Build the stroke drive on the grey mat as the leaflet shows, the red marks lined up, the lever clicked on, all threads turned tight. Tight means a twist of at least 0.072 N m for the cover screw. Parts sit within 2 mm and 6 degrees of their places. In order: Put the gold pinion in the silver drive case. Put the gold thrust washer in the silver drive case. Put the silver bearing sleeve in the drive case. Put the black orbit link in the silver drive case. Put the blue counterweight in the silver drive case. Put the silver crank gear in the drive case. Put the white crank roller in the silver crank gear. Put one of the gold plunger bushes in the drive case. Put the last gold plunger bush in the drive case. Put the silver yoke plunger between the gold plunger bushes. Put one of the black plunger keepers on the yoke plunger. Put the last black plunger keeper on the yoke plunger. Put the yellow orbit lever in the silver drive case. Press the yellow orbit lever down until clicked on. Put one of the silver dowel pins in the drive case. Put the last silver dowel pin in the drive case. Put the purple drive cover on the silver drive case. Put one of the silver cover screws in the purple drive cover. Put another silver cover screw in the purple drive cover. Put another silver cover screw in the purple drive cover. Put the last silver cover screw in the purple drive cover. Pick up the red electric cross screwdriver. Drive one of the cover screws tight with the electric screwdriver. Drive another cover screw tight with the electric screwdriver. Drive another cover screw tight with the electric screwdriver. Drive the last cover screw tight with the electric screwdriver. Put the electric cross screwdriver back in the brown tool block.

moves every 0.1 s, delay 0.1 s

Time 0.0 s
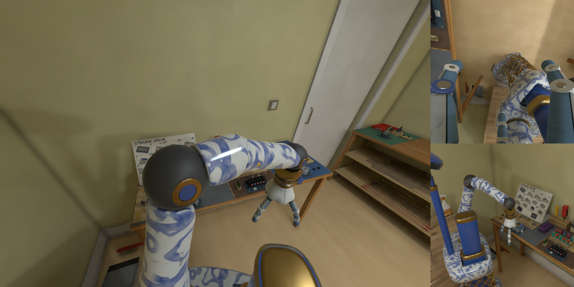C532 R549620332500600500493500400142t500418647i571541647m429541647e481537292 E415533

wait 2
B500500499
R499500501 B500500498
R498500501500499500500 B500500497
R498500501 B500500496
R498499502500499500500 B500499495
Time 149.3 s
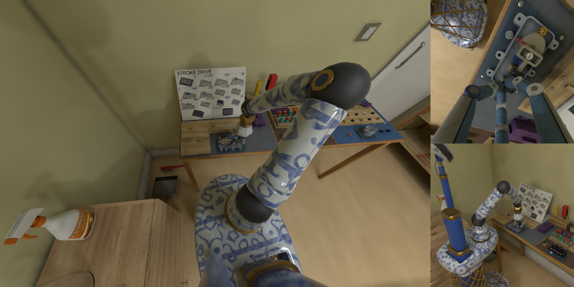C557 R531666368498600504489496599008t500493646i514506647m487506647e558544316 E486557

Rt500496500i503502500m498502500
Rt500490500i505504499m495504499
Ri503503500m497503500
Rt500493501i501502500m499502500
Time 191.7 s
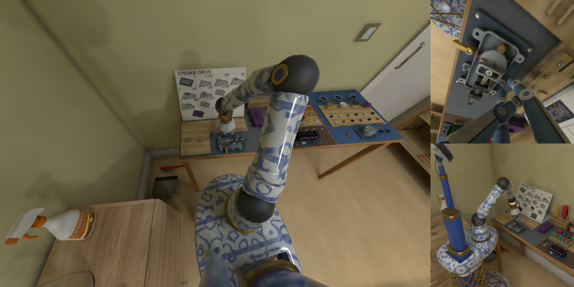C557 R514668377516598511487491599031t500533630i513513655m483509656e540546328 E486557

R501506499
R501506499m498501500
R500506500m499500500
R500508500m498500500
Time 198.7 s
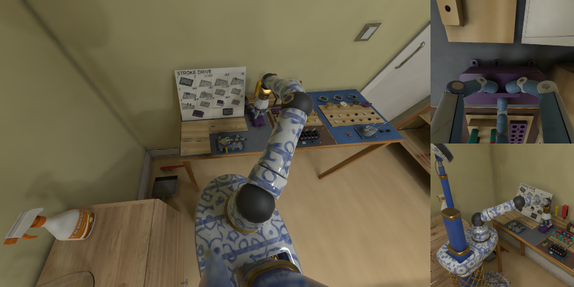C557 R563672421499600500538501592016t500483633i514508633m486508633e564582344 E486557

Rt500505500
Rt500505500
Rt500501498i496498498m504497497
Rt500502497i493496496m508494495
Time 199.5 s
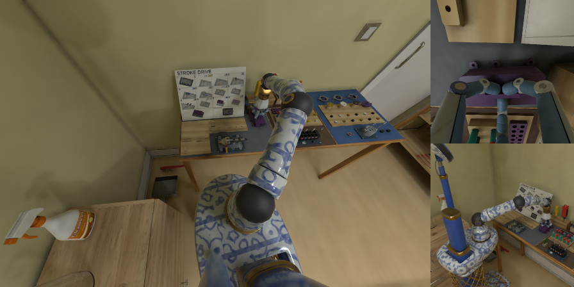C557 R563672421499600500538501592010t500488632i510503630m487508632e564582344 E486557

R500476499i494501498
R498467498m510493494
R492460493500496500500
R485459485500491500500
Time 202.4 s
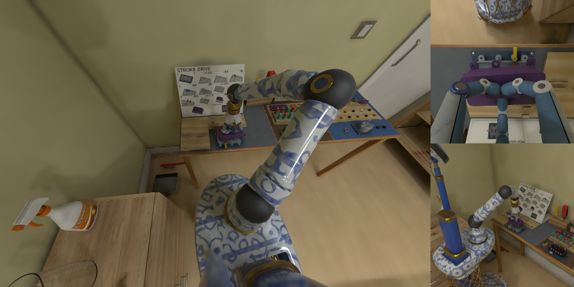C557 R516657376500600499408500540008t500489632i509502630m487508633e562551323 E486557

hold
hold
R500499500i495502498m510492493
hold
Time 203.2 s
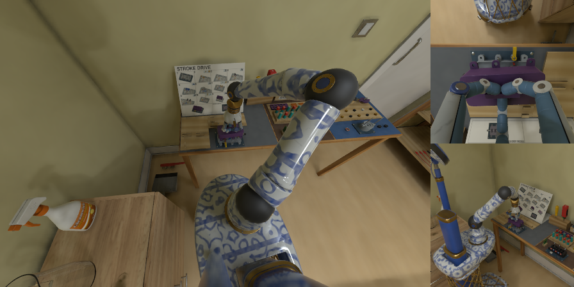C557 R516654376500600499408500540008t500489632i509502630m486508633e562550323 E486557

R500499500e500509493
Re499510492
Re499511492
Re499512492
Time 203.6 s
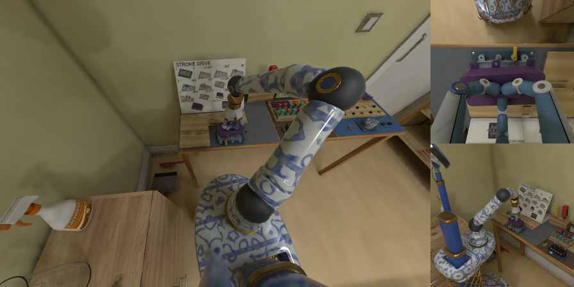C557 R516647376500600499408500540008t500489632i509502630m486508633e561547319 E486557

R500499500e498513491
Re498514491
Rt500505496i494503498m509491492e498514491
Re498514492
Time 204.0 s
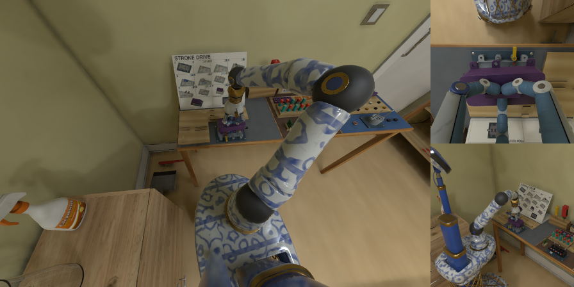C557 R516638376500600499408500540008t500489632i509502630m486508633e561544316 E486557

Re498515492
Re498515492
Re498515493
R500500499e498515493
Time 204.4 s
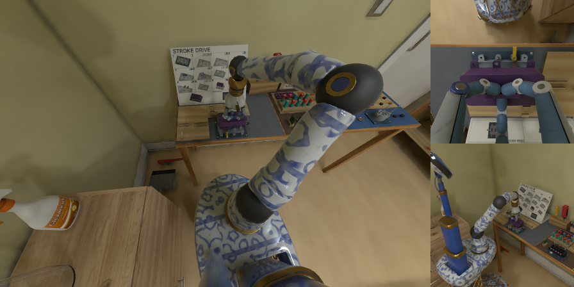C557 R516629376500600499408500540008t500489631i508503630m486508633e560541312 E486557

Re497515494
Re497515494
Re497514496
Re498512497
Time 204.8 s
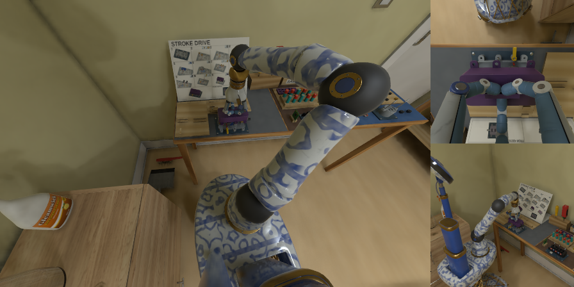C557 R516621376500600499408500540008t500489631i508503630m486508633e558539309 E486557

R500500500e498509498
Re498507498
R500501500
Ri495504498e500504500
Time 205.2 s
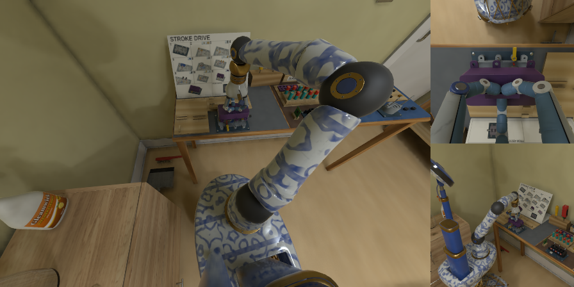C557 R516616376500600499408500540008t500489631i508503630m486508633e558539308 E486557

hold
hold
Rt500504497i495499496m511494493
hold
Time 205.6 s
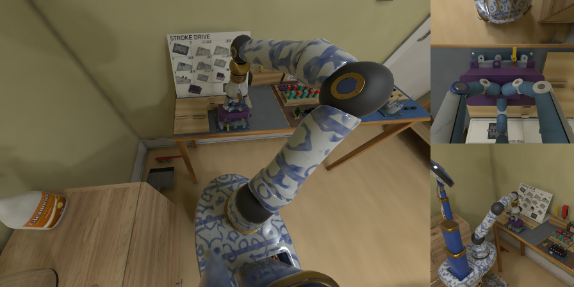C557 R516615376500600499408500540008t500489631i508503630m486508633e558539307 E486557

hold
R500507500
R500513501501500500500
R500509501
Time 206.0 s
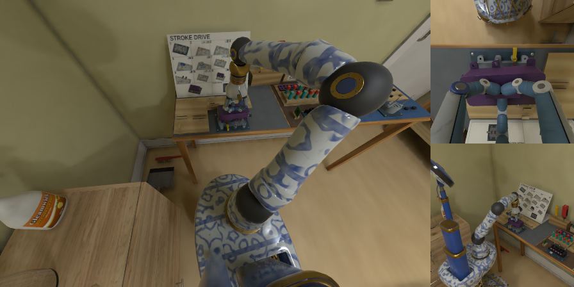C557 R516618376500600499408500540008t500489631i508502629m486508633e558539308 E486557

R499502500i495501497
hold
R500500500
hold
R500501500501503499500
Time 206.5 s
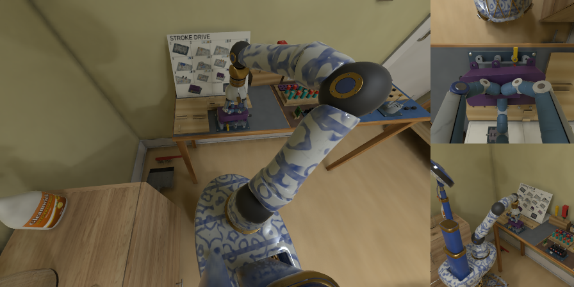C557 R516619376500600500408500540008t500489631i509502629m486508633e558539308 E486557

R500503499501506498500
R500504499501505498500
R500505500
R500504500500500500500
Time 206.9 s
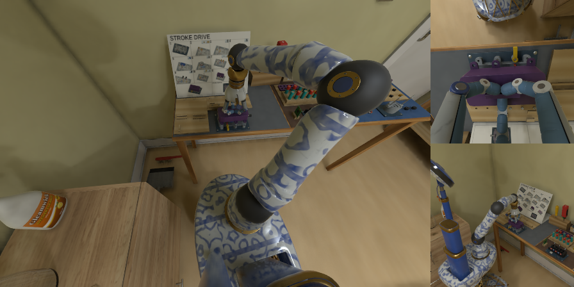C557 R516621376502600501411501546008t500489631i509502629m486508633e556538308 E486557

R500504500
R500504500i495502498m510492493
R500504500
R500503500
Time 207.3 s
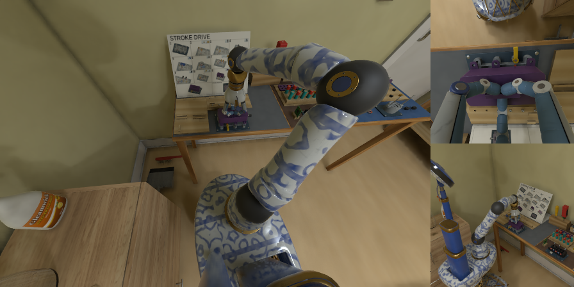C557 R516623376502600501411501546008t500489631i508502630m486508633e556539309 E486557

R500502500
R500502500
R500503499
R500504499
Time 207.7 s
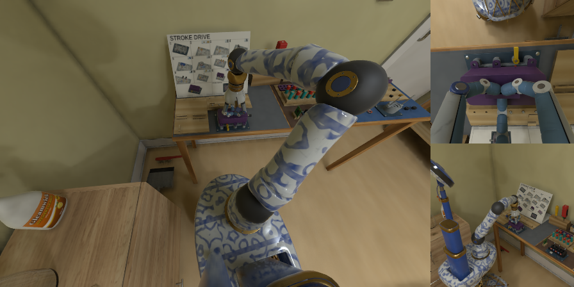C557 R516624376502600501411501546008t500489631i508502629m486508633e557539309 E486557

R501505500500501500500
R501506501
R500504500
R500502500
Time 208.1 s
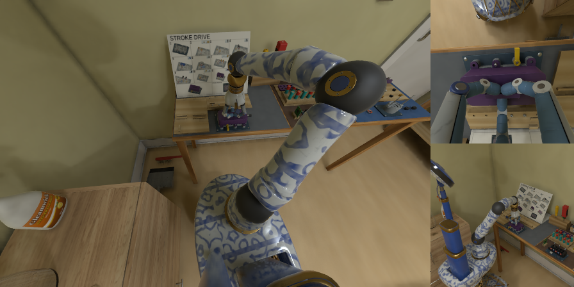C557 R516627376502600501411501546008t500489631i508502630m486508633e557540310 E486557

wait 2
Rt500502498i497501499m505495497
Rt500500499i499500500m501500500
Rt500499500i501501500m499500500
Rt500498500i502501500m498501500
Rt500497500i502502500m498501500
Rt500497500i503502500m497501500
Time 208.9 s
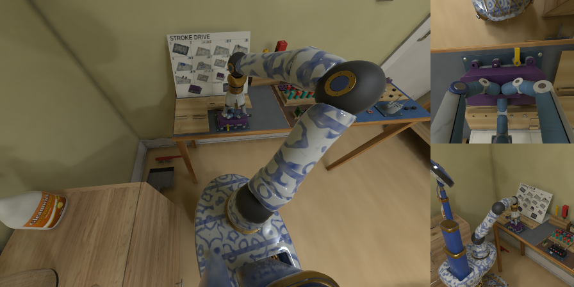C557 R516627376502600501411501546011t500487631i510502630m485509633e557540310 E486557

Rt500496500i504502500m496502500
Ri503502500m496502500
hold
Rm499501500
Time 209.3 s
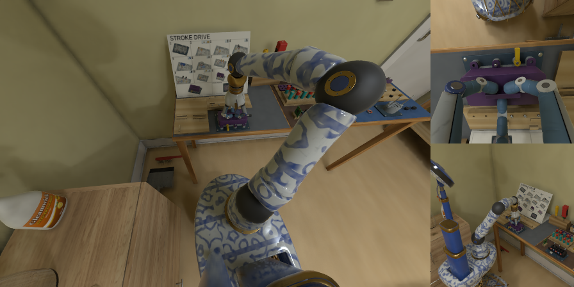C557 R516627376502600501411501546018t500484631i513504630m482511633e557540310 E486557

R499495500
R497485500m501500500
R488481502499500500500t500501501i500503503m504497500
R474484504497498500500
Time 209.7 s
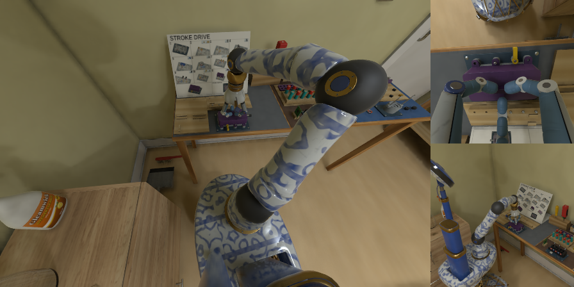C557 R515623377502600501411501546020t500483631i514505630m481511633e556539309 E486557

R461489510495496499500t500501501m504497500
R452495518493494498500t500501500i499500500m502499499e477521547
R455500530492492498500t500503498i495497497m504498497e472533556
R469506543492492498500t500500501i500501500m501500500e468541557
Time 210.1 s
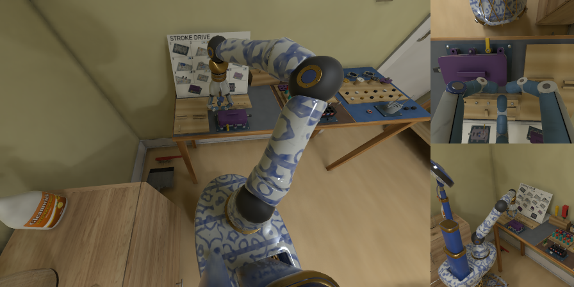C557 R498619382504600492408507539016t500484632i513508632m485508632e548544322 E486557

R483510547493493499500t500499501i501501501e466543550
R492514543494495499500e468541538
R497516531497497499500m500500501
R500518518499498499500
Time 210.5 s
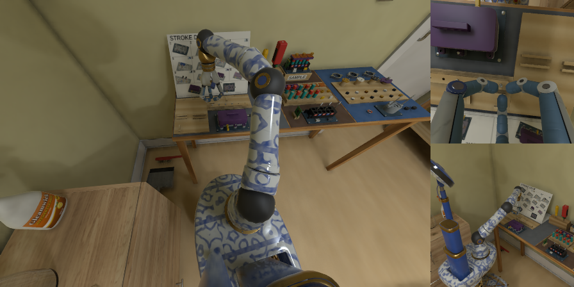C557 R490623400508598481405513530016t500484633i513508633m486508632e534562344 E486557

R501514508
R501507504
R501501501
hold
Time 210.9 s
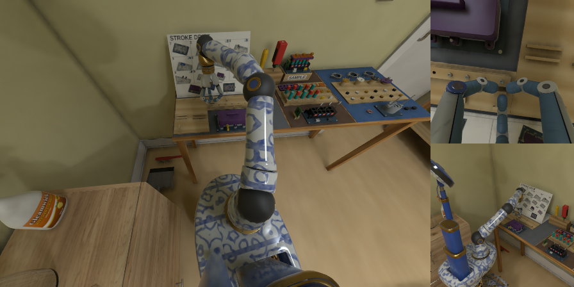C557 R490628404509598481405514528016t500484633i513508633m486508633e530568348 E486557

hold
hold
R501507499
R502513497
R502514497
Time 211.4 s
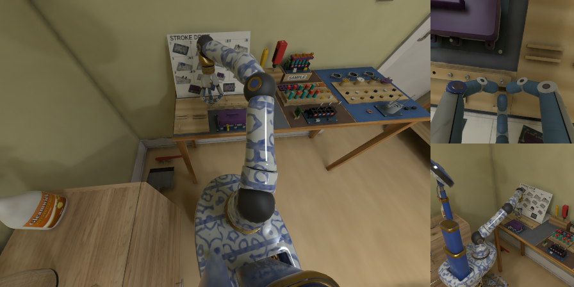C557 R490629404509598481405514528016t500484633i513508633m486508633e531568348 E486557

R501511498
R500507499
R500503499500500501500t500503500i498498500m503498500
Rt500505500i496497500m504498500
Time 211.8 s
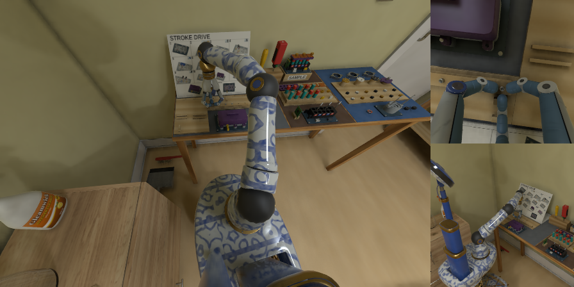C557 R491634403509598481405514528016t500484633i513508633m486508632e532568348 E486557

Rt500505500
Rt500505500i495497500m504498501
Rt500505500i495498500
Rt500505500i495498500m503498501
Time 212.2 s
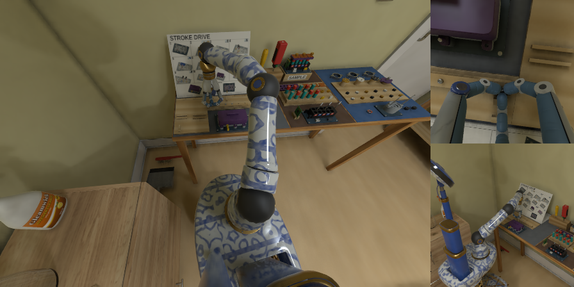C557 R491634403508598481405513528008t500489633i510506633m490506632e533568347 E486557

Rt500499500i500500499m501499501
Rt500502498i497497497m503498498
R500501500
R501498500i497498498m502499498
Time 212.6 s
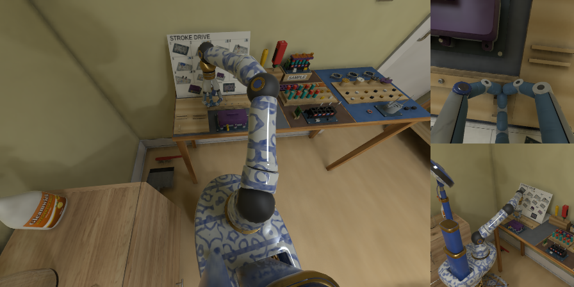C557 R491634403508598481405513528003t500490633i508505633m492505633e533568347 E486557

R501494500
R500492500
R500491500499500500500
R501485498497500499500
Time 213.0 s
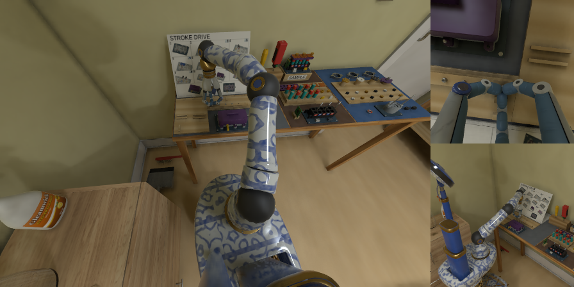C557 R491632403508598481405513528003t500490633i508504633m492505632e532567347 E486557

R503480496495500498500
R506478491490500495500
R510480487484500493500
R511488483483500492500e474507503
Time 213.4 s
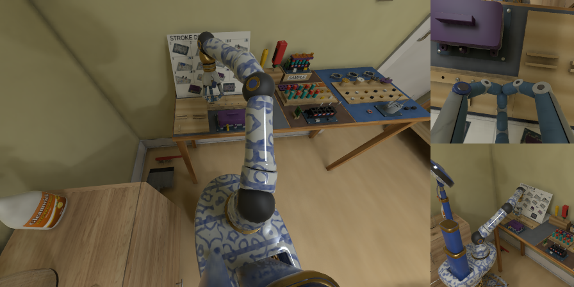C557 R493624401511596473406519527003t500491633i508505633m492505632e528568348 E486557

R513506478485500493500e488500500
R513519477489500494500
R510523483494500497500
R505516490498500499500
